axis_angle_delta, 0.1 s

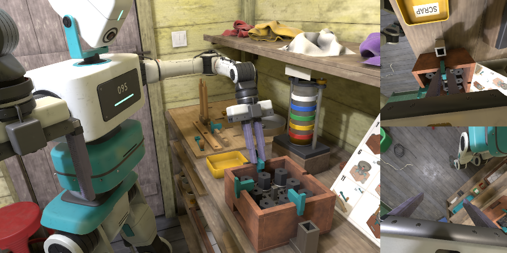R 240 -400 1137, 0 0 -100, 34 94 0, 128. L 506 98 979, 22 -35 -91, 84 54 0, 17. Base. Camera 557 -631 1403, -30 87 -40, 95 30 -7

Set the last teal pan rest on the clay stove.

right position: 0.0 0.0 0.0
left position: 0.0 0.0 2.0; gripper: 3.1
base: 0.0 0.0 0.0
